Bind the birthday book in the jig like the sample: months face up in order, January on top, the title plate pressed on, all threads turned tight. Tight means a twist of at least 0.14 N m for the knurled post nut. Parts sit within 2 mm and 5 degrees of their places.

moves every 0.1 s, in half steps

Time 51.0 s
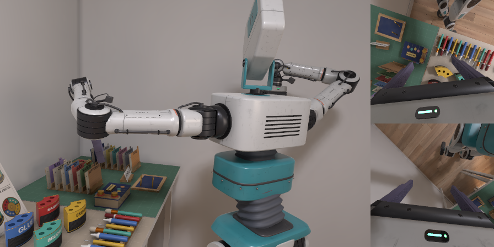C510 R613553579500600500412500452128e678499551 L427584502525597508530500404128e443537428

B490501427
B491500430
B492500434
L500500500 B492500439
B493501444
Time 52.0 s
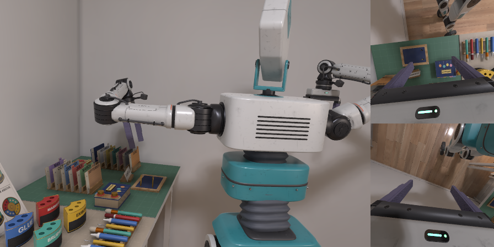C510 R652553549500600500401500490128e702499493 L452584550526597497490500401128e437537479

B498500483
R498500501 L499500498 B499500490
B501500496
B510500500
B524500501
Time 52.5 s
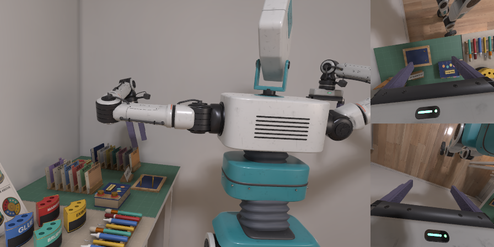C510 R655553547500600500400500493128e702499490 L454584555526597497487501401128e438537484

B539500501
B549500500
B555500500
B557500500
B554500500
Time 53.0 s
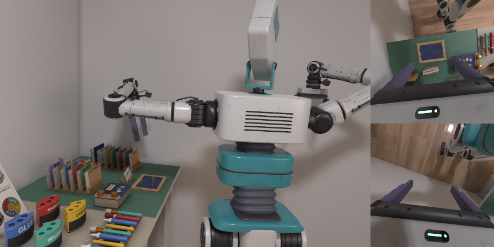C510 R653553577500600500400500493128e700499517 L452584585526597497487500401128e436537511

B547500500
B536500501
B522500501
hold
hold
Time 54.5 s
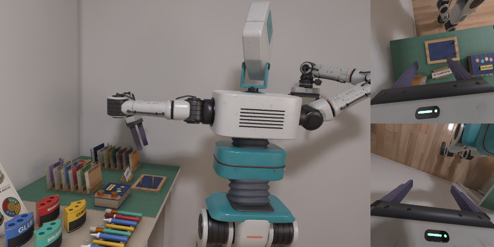C510 R652553590500600500400500493128e699499534 L452604598536593495487499401086e435539527

L504596502501498484460
L505594504499498486460
L505590504499500486474
L504576502499500488500
L501554502500500493500
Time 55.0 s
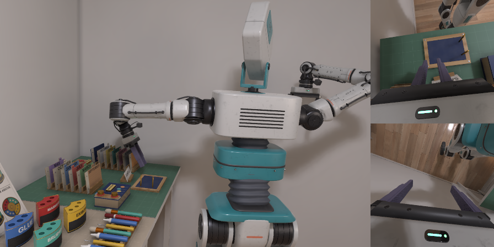C510 R651553590500600500400500493128e699499534 L453626599548587493487500401031e435545533

L500528500500500497500
L500508500
hold
hold
hold
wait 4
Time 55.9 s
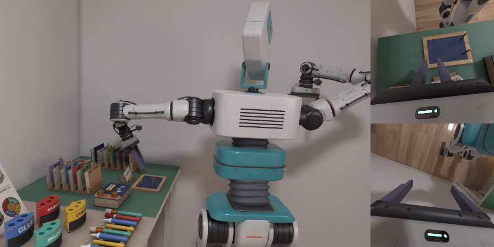C510 R652553590500600500400500493128e699499534 L453629599549587494487500401031e436546534

L498468501
L493436508501500504500
L475434524502500516500
L458450540504502528500
L447468549506502534500
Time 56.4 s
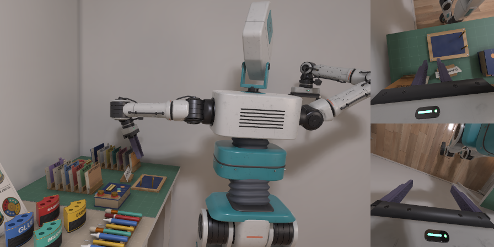C510 R652553590500600500400500493128e699499534 L446616605536593496486501401031e436543534

L445482553505502536500e506492534
L443486554506502538500e507490535
L441486555506500538500
L440486553506500538500
L442486552506502538500
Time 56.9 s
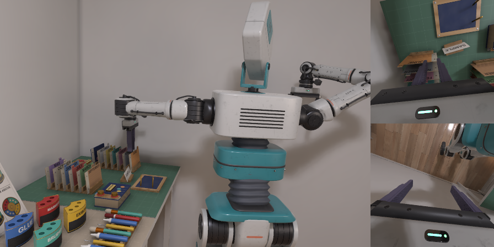C510 R652553590500600500400500493128e699499534 L430611620501600501485501401031e438542544

L443484554506502538500
L443482554506502538500
L443482554506502538500
L442482552506502538500
L443480554506500538500
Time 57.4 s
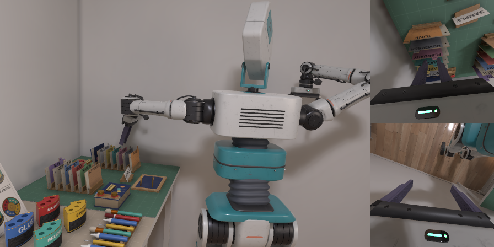C510 R652553590500600500400500493128e699499534 L414606635466594507483501401031e442541554

L443478554506500538500
L443478554506502538500e521492537
L445480553506502538500
L445478553508502540500
L445482553506502538500
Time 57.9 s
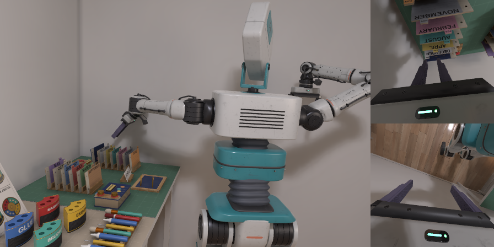C510 R652553590500600500400500493128e699499534 L399600650435575512482501402031e449541566

L448500550507502535500
L456524544504502532500
L472546526503502520500
L492554509
L497536500501500502500
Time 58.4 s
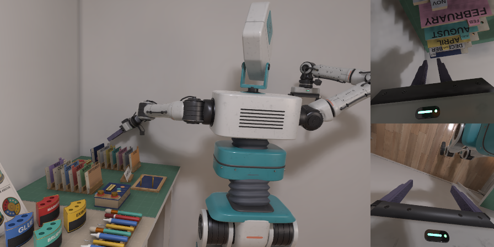C510 R651553590500600500400500493128e699499534 L391608658422561515481500402031e458549576

hold
hold
L502502499
hold
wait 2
L496516498500498500500
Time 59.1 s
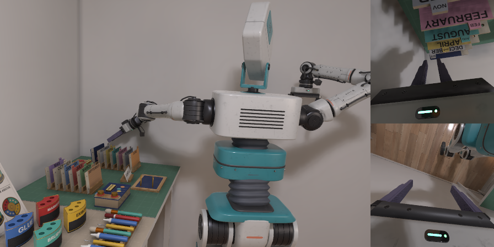C510 R652553590500600500400500493128e699499534 L391609658422561515481500402031e458550576

L492532493
L494534495
L496528498
L500516500
hold
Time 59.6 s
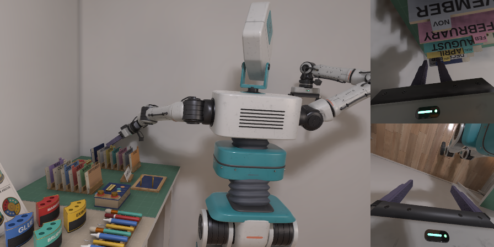C510 R652553590500600500400500493128e699499534 L390616657422561514482500402031e461554577

hold
L500500500500500500469
hold
hold
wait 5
L496472501
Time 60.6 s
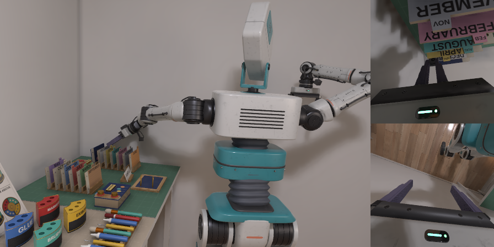C510 R652553590500600500400500493128e699499534 L390616657422561514482500402018e461554577

L493442500
L488416501
L487404503e485450494
L487398503
L486398501
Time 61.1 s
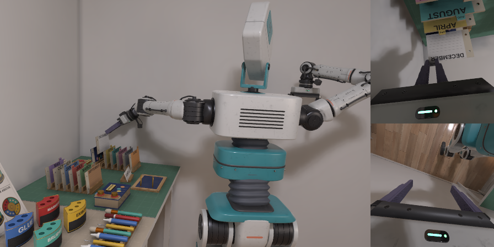C510 R652553590500600500400500493128e699499534 L387594657422561515482500402018e456543575

L490398500499500498500
L494404495499498496500
L516442478498498484500
L542486460495500471500
L554522449494500466500
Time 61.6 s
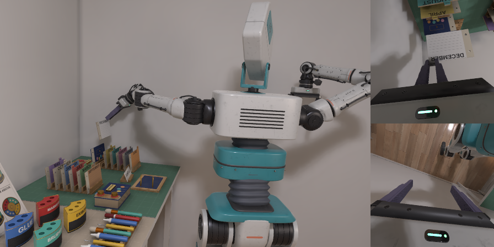C510 R652553590500600500400500493128e699499534 L388575654428568513482500402018e452533571

L558542448495498464500e467498457
L561550448494498462500
L564548448494498462500
L564550446494498462500
L564550446494498462500
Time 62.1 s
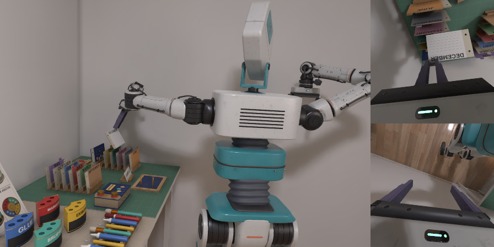C510 R652553590500600500400500493128e699499534 L406587638458590508483501401018e444535559

L565548447494498462500
L565546447494500462500
L565546447494500462500
L564546446491498462500
L564544448491498462500
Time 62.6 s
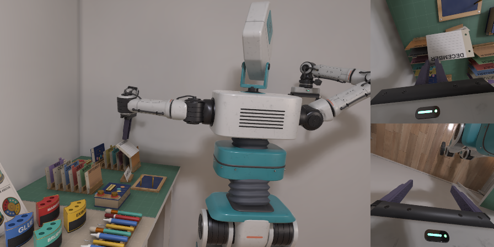C510 R651553590500600500400500493128e699499534 L424599624492600502484501401018e439539548

L564544448494498462500
L565542447495498464500
L563540447495498464500
L563538447494500462500
L564538448494500462500
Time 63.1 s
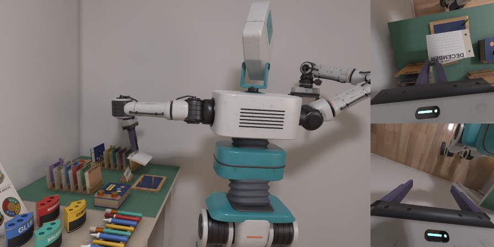C510 R652553590500600500400500493128e699499534 L441610609526596497486501401018e436542537

L562540450495500464500
L557542453494498466500
L538546468495498476500
L518548484497500490500
L506530495
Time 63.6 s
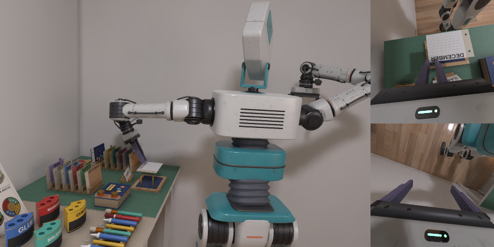C510 R651553590500600500400500493128e699499534 L454623599549587493487500401018e435545533

L499510498500500500500
hold
L500500500
hold
L502504499
L500510497e500496503
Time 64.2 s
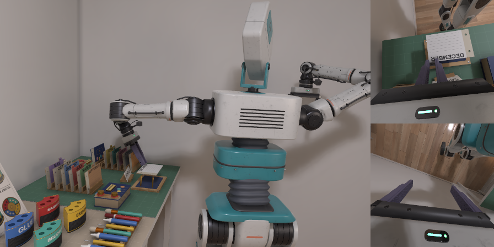C510 R652553590500600500400500493128e699499534 L454624599549587494487500401018e436545533

L500516497499498498500e501498504
L500516500e501500504
L500518500500500500500
L500514500
L500510500
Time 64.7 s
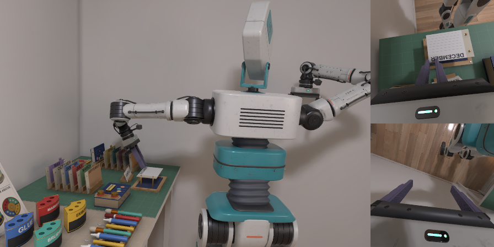C510 R651553590500600500400500493128e699499534 L454628599550586494487500401018e436545534

hold
hold
hold
L500520500
L500542500
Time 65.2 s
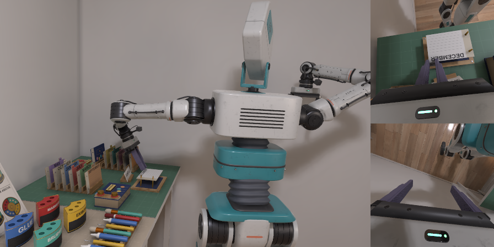C510 R652553590500600500400500493128e699499534 L454632599550586493487500401018e436546535

L500548500
L500542500502500499513
L500524500
L500508500
hold
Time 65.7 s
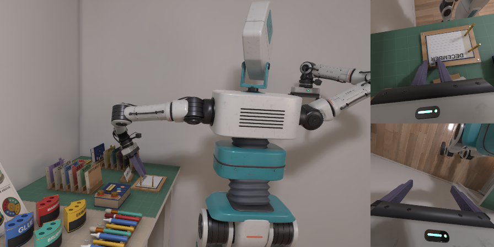C510 R651553590500600500400500493128e699499534 L454640599550586494487501401031e437549537

hold
hold
L498468501500500503500
L496438505501500504500
L491432517502500516500
L482446529504500528500
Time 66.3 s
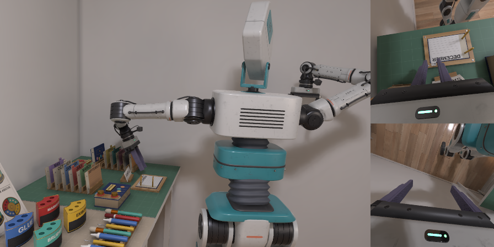C510 R652553590500600500400500493128e699499534 L453629601545589495487501401031e436545534

L476462538506500534500
L478476540504502535500
L476482541504502535500
L476484541505502536500
L476482541505502536500
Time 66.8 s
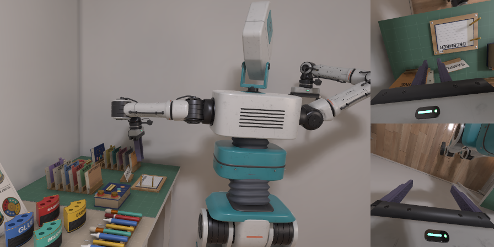C510 R652553590500600500400500493128e699499534 L446622611513599499486501401031e436544538

L475480539505500536500
L475480539505500536500
L475480539505502536500e508490530
L476478541505502536500e510490533
L476476541507502535500
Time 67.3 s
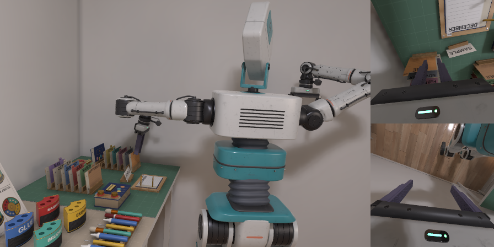C510 R652553590500600500400500493128e699499534 L439616623478598504485501401031e439542547

L475478539505502536500
L476478541506500538500
L476476541506500538500
L478474540505502536500
L478474540505502536500
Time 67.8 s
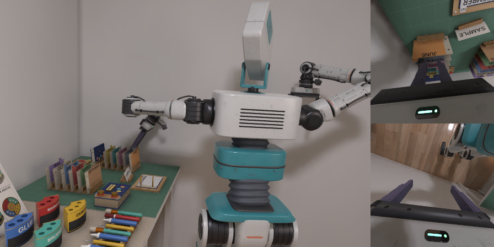C510 R652553590500600500400500493128e699499534 L433609634446584510483501401031e443543557

L476474538505500536500
L478474540505502536500
L479480539506502534500
L487506525504500525500
L493532513503500513500
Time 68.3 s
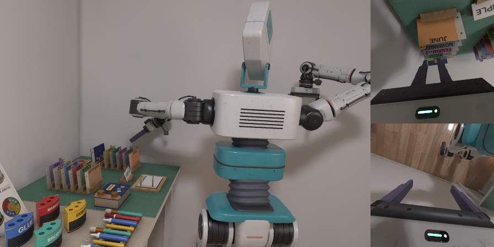C510 R652553590500600500400500493128e699499534 L427605644423563513483500402031e450545568

L496528505
hold
hold
hold
hold
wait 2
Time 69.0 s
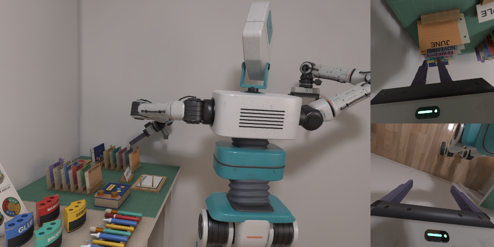C510 R652553590500600500400500493128e699499534 L427608645422561514482500402031e451547568

L496514501
L491530502
L492534503e506510505
L497528502e506502508
L500516500e502500503
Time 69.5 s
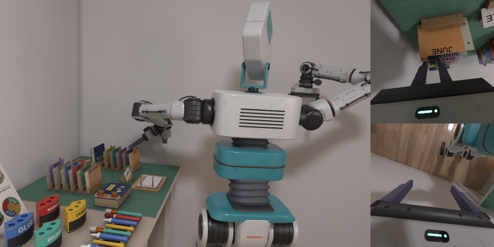C510 R651553590500600500400500493128e699499534 L426615645422561514482500402031e452549569

Le500504500
hold
L500500500498500501469
hold
L500500500
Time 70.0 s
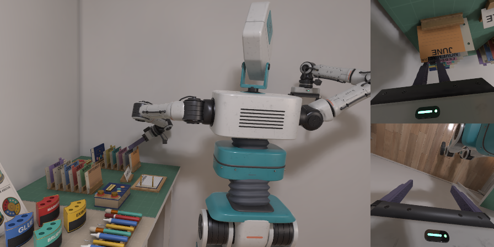C510 R652553590500600500400500493128e699499534 L426615645422561514482499402019e452549570

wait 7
L499500498
hold
hold
L494470499
L490438500
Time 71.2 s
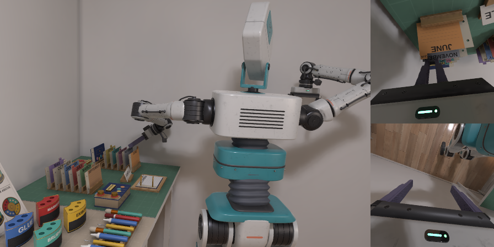C510 R651553591500600500400500493128e699499534 L425611645422561514482500402018e452548569

L488412501
L488402504
L488396504e490454490
L487396500502500499500
L496416488499500488500
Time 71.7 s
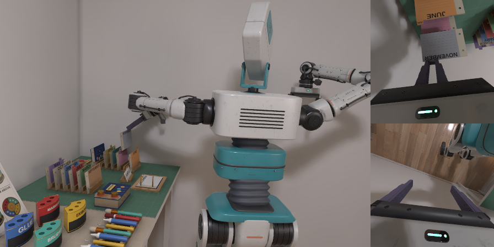C510 R652553590500600500400500493128e699499534 L422584645423563514482500402018e448538565

L505446474496500478500
L515488463495498471500
L523526455494498466500
L526544452492498463500
L527546454494498462500
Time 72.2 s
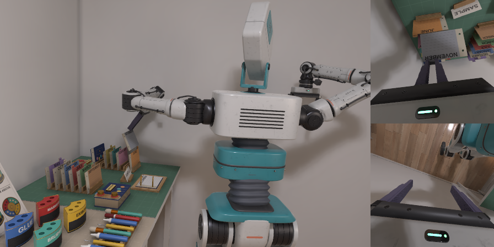C510 R652553590500600500400500493128e699499534 L426585635443581510483500401018e443536556

L530544454494498462500
L529544452494500462500
L529542452494500462500
L529542452494498462500
L530540454494498462500
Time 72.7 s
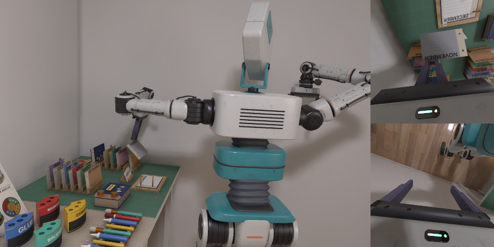C510 R652553590500600500400500493128e699499534 L435598621479598504484501401018e438539545

L529540452494498462500
L530538454495500464500
L530538454495500464500
L531538451494498462500
L529536452494498462500
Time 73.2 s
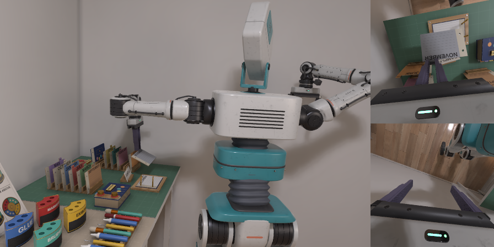C510 R652553590500600500400500493128e699499534 L444608607515599499486501401018e435540534

L529534452494500462500
L529534452494500462500
L530536454495498464500
L529538455494498466500
L518546468496500475500
